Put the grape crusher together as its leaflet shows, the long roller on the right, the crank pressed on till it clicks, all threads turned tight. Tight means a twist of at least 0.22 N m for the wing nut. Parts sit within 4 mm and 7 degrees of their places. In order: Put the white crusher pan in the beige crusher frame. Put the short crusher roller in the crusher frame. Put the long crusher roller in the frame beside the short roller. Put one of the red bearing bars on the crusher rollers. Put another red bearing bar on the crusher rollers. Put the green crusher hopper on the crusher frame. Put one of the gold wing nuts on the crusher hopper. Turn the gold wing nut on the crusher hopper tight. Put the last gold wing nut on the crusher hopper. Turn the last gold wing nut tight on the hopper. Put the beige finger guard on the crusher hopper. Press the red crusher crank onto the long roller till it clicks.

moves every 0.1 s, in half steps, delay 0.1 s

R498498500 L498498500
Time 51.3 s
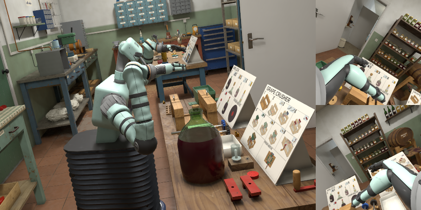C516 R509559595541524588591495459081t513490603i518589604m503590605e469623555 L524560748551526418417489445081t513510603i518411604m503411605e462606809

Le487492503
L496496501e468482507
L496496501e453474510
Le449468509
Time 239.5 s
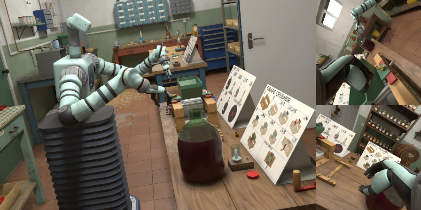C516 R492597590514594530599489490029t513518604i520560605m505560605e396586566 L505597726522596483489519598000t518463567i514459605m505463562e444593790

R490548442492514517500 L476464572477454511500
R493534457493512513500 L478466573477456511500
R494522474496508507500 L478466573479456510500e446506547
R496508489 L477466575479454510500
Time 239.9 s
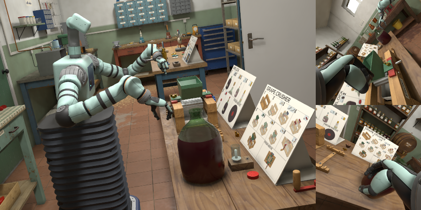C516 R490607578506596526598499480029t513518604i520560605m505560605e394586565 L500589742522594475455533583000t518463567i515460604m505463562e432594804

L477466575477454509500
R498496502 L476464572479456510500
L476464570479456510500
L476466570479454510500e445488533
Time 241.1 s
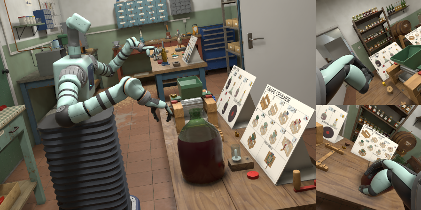C516 R490608578506597526598500480029t513518604i520560605m505560605e394586565 L489571780534586461407538503000t518463567i515461604m505463562e400586825

hold
hold
B502498504
B506494515
B513489530
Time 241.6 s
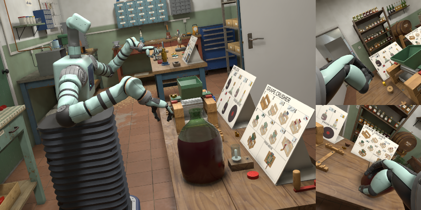C516 R492607579506597525598499481029t513518604i520560605m505560605e395586565 L488571781534586462407538502000t518463567i515461604m505463562e400586825

B520483544
B525479555
B529476564
B531475568
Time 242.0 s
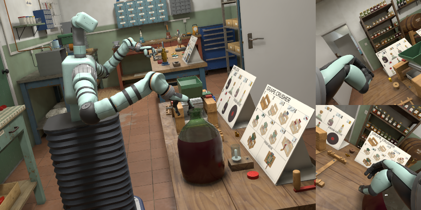C516 R518608590502597526600500495029t513518604i520560605m505560605e420586563 L485571790539586467408538489000t518463567i515461604m505463562e392586821

B530475568
B528477563
B525480555
B520484544
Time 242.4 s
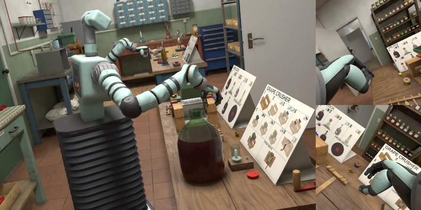C516 R551608612496596526599500515029t513518604i520560605m505560605e460586566 L478571801545586476412538471000t518463567i515461604m505463562e380586813

B513489529
B506495513
hold
hold
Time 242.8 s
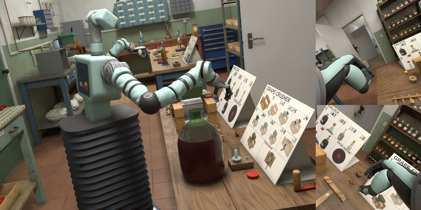C516 R562608622494597526597500523029t513518604i520560605m505560605e479586570 L475571805546586479414538464000t518463567i515461604m505463562e375586809

hold
hold
hold
hold
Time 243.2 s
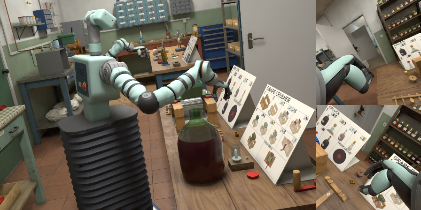C516 R561608622494597526597500523029t513518604i520560605m505560605e479586570 L475571805547586479415538464000t518463567i515461604m505463562e375586809

hold
hold
hold
R505508503
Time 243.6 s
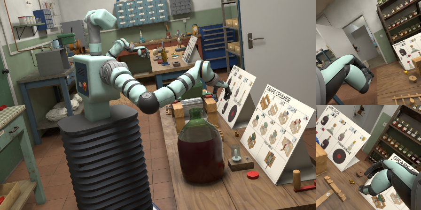C516 R561608622494597526597500523029t513518604i520560605m505560605e479586570 L475571805547586479415538464000t518463567i515461604m505463562e375586809

R515524507
R524542513
R533558518
R538568521
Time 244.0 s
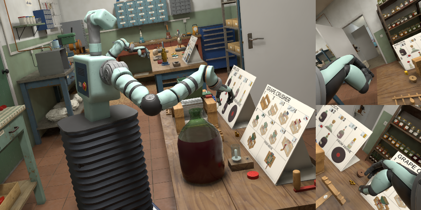C516 R565615624494596526597500523029t513518604i520560605m505560605e481589573 L475571805547586479415538464000t518463567i515461604m505463562e375586809

R542572524
R540570523
R534562520
R526546514
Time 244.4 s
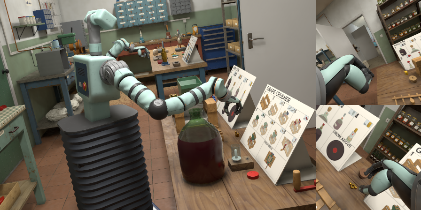C516 R575631629494596526597500523030t513518604i520560605m505560605e487598582 L475571805547586479415538464000t518463567i515461604m505463562e375586809

R517528508
R507512504
hold
hold
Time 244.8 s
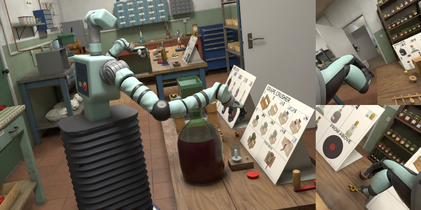C516 R578637630494596526597500523030t513518604i520560605m505560605e489601588 L475571805547586479415538464000t518463567i515461604m505463562e375586809

hold
R498498500
hold
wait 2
R498508502500508500500e498512510
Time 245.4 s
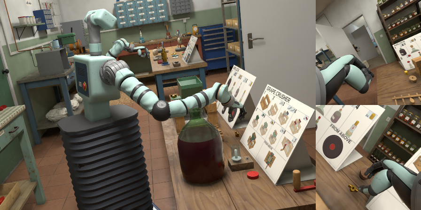C516 R578638630494597526597500522030t513518604i520560605m505560605e489601588 L475571805547586479415538464000t518463567i515461604m505463562e375586809

R497522503500516500500e493520513
R497536503500522500500e491524514
R497546505498526500500
R497546505498520500500
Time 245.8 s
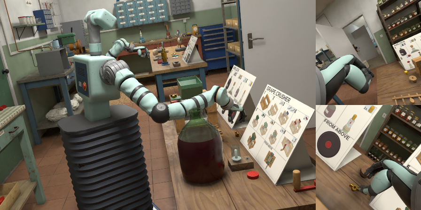C516 R578643631497596526599500512030t513518604i520560605m505560605e488605590 L475571805547586479415538464000t518463567i515461604m505463562e375586809

R497544505500512500500
R497542505500506500500
R497540505
R499532504
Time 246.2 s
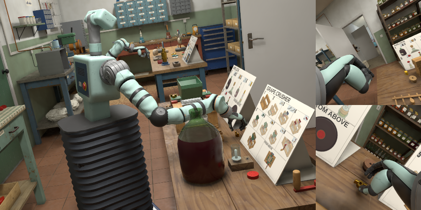C516 R578654633499597526600500501030t513518604i520560605m505560605e486610594 L475571805547586479415538464000t518463567i515461604m505463562e375586809

R497524503
R498512502
hold
hold
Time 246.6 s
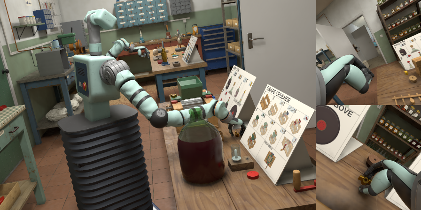C516 R578660633499597526600500501030t513518604i520560605m505560605e485612596 L475571805547586479415538464000t518463567i515461604m505463562e375586809

hold
Rt500505500i500496500m500495500
hold
Rt500505500i500496500m500495500
Rt500504500i500496500m500495500
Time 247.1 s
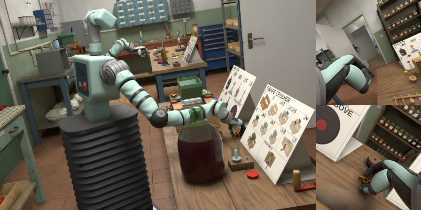C516 R578660633499597526600500501022t513522604i520557605m505556605e485612596 L475571805547586479415538464000t518463567i515461604m505463562e375586809

Rt500504500i500496500m500495500
Rt500504500i500496500m500495500
Rt500504500i500495500m500495500
Rt500499500i500495500m501500500
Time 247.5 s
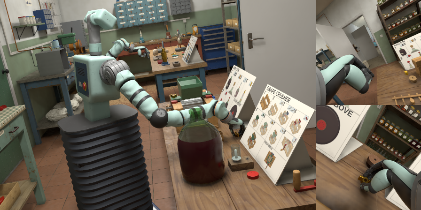C516 R578660633500597526600500501014t513526605i520553605m505552606e485612596 L475571805547586479415538464000t518463567i515461604m505463562e375586809

Rt500499500i500495500
Rt500504499i500499500m500498499
Rt501510497i499499499m499495498
Rt501510498
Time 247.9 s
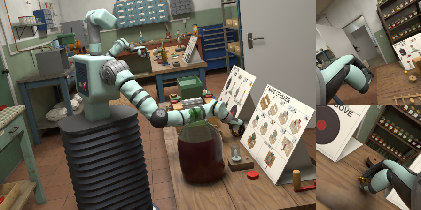C516 R578660633500597526600500501013t513525605i520550606m506551605e485612596 L475571805547586479415538464000t518463567i515461604m505463562e375586809

Rt501507498m500497499
Ri499497499m500496499
R498492498t500507498
R498484498t500508498m500495498
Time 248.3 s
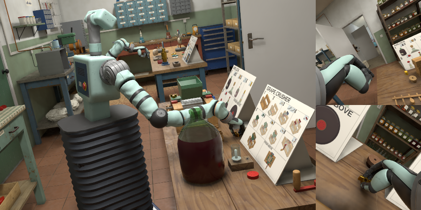C516 R578659633499597526600500501011t513527604i520551605m505551606e485612596 L475571805547586479415538464000t518463567i515461604m505463562e375586809

R498472500i500496499
R498460500
R498448500
R500440500t500509498
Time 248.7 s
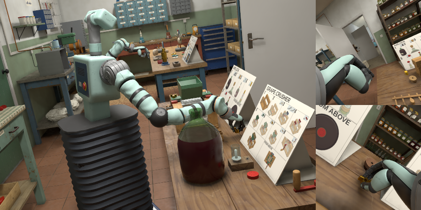C516 R578653633500597526600500501011t513527604i520550605m505551605e486611594 L475571805547586479415538464000t518463567i515461604m505463562e375586809

R500444500
R498458500
R498474498t500509497m500495498
R498488500
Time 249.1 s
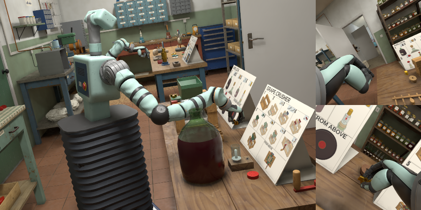C516 R578643633500597526600500501011t513527605i520550605m506551605e487607591 L475571805547586479415538464000t518463567i515461604m505463562e375586809

hold
Rt501510497i499496498m499494497
hold
hold
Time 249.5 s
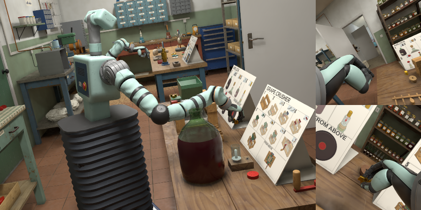C516 R578642633500597526600500501010t513527604i520550605m505550605e487606591 L475571805547586479415538464000t518463567i515461604m505463562e375586809

R496486509500496500500
R491472521500492500500
R488454536500486500500
R485440550500480500500
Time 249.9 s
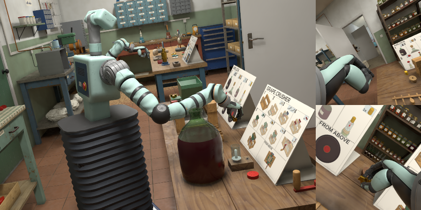C516 R577638637498597526600500505010t513527604i520550605m505550605e488606591 L475571805547586479415538464000t518463567i515461604m505463562e375586809

R481432557502476500500
R478426563502474500500
R477424565502472500500
R480424563502472500500
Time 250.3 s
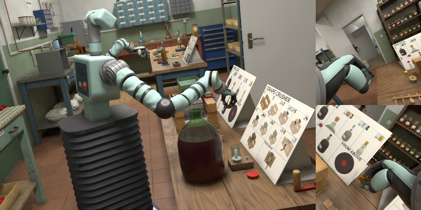C516 R573624650494597525597500524010t513527604i520550605m505550605e493601592 L475571805547586479415538464000t518463567i515461604m505463562e375586809

R480424563502472500500e537476527
R479422565502472500500
R479422565502472500500
R480424563502474500500
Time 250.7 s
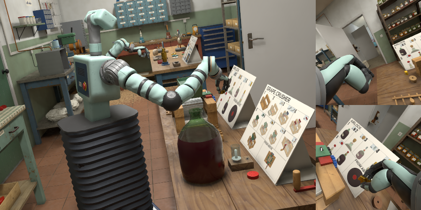C516 R569607665489596524590500544010t513527604i520550605m505550605e501595596 L475571805547586479415538464000t518463567i515461604m505463562e375586809

R480424563502474500500
R478424563502472500500
R478424563502474498500
R480426563502474498500e534466557
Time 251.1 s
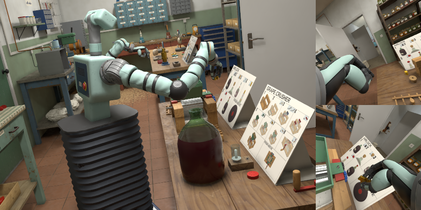C516 R564591679484596521579499561010t513527604i520550605m505550605e510586604 L475571805547586479415538464000t518463567i515461604m505463562e375586809

R480426563502474500500e533462563
R478424563502474500500e531456564
R478424563502474500500
R478426563502474500500
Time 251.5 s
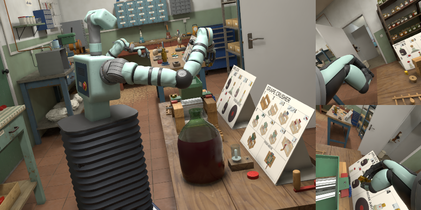C516 R560575694480596519565499576010t513527604i520550605m505550605e518576617 L475571805547586479415538464000t518463567i515461604m505463562e375586809

R481430559502474498500
R482436553502478498500
R485450540502484498500
R490468524500490498500
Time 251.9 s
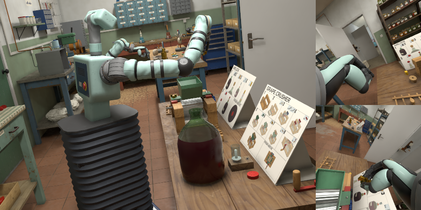C516 R556561707477596515550498587010t513527604i520550605m505550605e522565631 L475571805547586479415538464000t518463567i515461604m505463562e375586809

R494482509500494500500
hold
hold
hold
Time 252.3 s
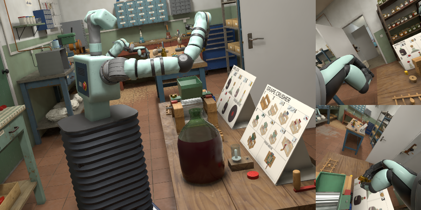C516 R555558709476596514546498589010t513527604i520550605m505550605e522561635 L475571805547586479415538464000t518463567i515461604m505463562e375586809

R498498498 L498498498
R500508498e503506495 L498508498e486484507
R502526500e507514485 L500524500e469472511
R502540498e512524482 L502538500500500502500e469480511
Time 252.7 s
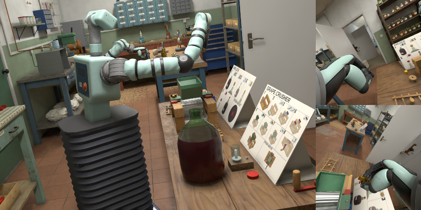C516 R555560709476596514546498589010t513527604i520550605m505550605e522562634 L475573805547586479415538464000t518463567i515461604m505463562e373585809

R502550498e513532480 L502548498e474490508
R500550498e512536482 L500550498e480502506
R498538498e513532489 L498538498e489512504
R497532497500500502500e512530490 L497532497e493516505
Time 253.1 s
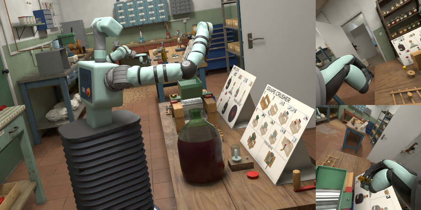C516 R556572709476596514547498588010t513527604i520550605m505550605e525569629 L476585805546586479414537464000t518463567i515461604m505463562e367583811

R497534497e512532490 L497534497e493518503
R497532497e512532490 L497534497e497522503
R497526495502500498500e512528490 L497528497e499526504
R495516495e512522490 L497516497500500498500e501524504
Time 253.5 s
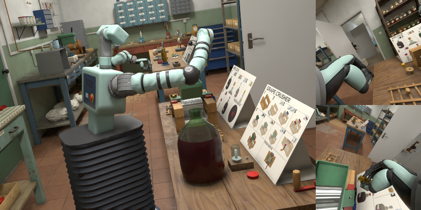C516 R556580709476596514547499588010t513527604i520550605m505550605e527576627 L475593805546586479414537464000t518463567i515461604m505463562e365587812

R495498495e505504495 L495500495e499506504
R495492497e502496500 L495492495e500494500
R495492497
hold
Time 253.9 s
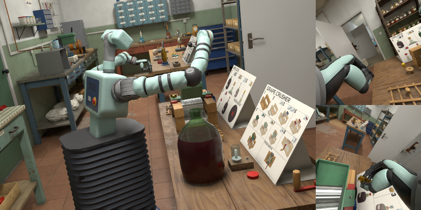C516 R555581709476596515547498588010t513527604i520550605m505550605e529577624 L475594805547586479415538464000t518463567i515461604m505463562e365590812

hold
R498512500498500498500
R497526497
R506542493497500495500
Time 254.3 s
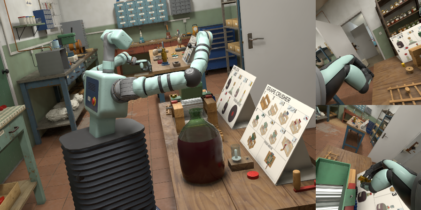C516 R555583709477596514547498588010t513527604i520550605m505550605e529578624 L475594805546586479414537464000t518463567i515461604m505463562e365590812

R515558489495500493500
R515572489495500493500 L498498498
R510580494497500493500
R498576502497498493500t500511497i498495499
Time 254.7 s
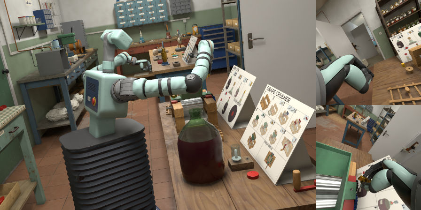C516 R558597707482598511547498588010t513527604i520550605m505550605e528584621 L475594805546586479414537464000t518463567i515461604m505463562e365590812

R488564506497498495500
R485546505498500498500
R487528503498500498500
R491514502
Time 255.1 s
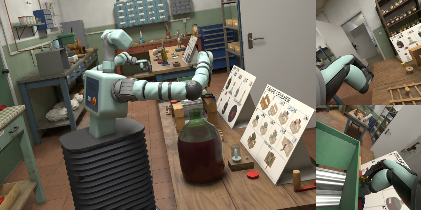C516 R556610708485598509546498589010t512527604i519550605m505550605e527592619 L475594805546586479414537464000t518463567i515461604m505463562e365590812

hold
hold
hold
hold
R500504498
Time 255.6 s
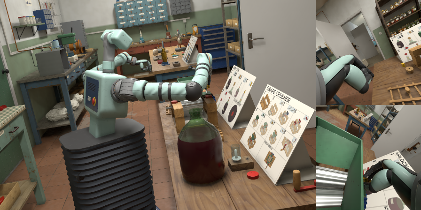C516 R556612709486599509546499589010t512527604i519550605m505550605e527593619 L475594805546586479414537464000t518463567i515461604m505463562e365590812

R502512498
R500514498
R498512498
R498506498
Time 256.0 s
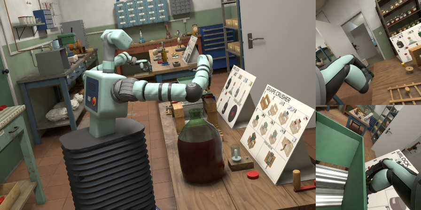C516 R556615709485599509546499589010t512527604i519550605m505550605e527595619 L475594805546586479414537464000t518463567i515461604m505463562e365590812

hold
hold
R498504498
R498508498
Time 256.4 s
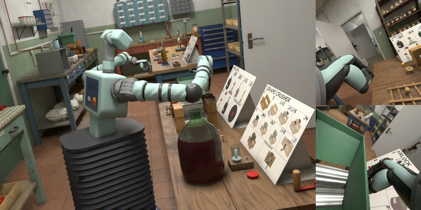C516 R556616709486599509546499589010t512527604i519550605m505550605e527595619 L475594805546586479414537464000t518463567i515461604m505463562e365590812

R500506498
R500502498
hold
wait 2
Rt500508498i500496499m500496499
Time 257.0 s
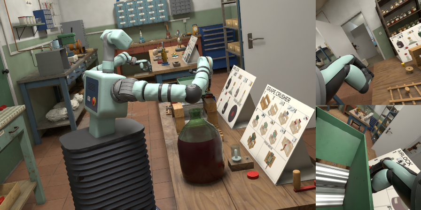C516 R556617709486599509546499589010t512527605i520550605m505550605e527596619 L475594805546586479414537464000t518463567i515461604m505463562e365590812

Rt500503500i500499500m500499500
Rt500499500i500501500m500501500
Rt500499500i499502500
Rt500498500i499502500m500502500
Rt500498500i500502500m500503500
Rt500495499i500506500m500506500
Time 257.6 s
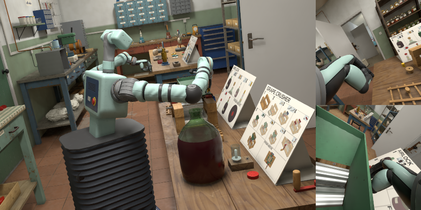C516 R556617709485599509546499589015t512525605i519553605m505552605e527596619 L475594805546586479414537464000t518463567i515461604m505463562e365590812

Ri501506500m500506500
hold
hold
hold
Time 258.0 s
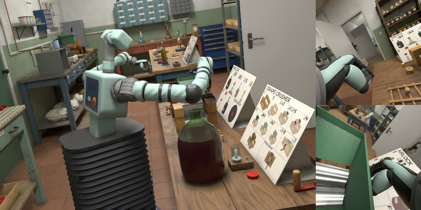C516 R556617709485599509546499589026t512520604i520559605m505558605e527596619 L475594805546586479414537464000t518463567i515461604m505463562e365590812

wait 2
R498488498
R498476498
R498464500
R498458500
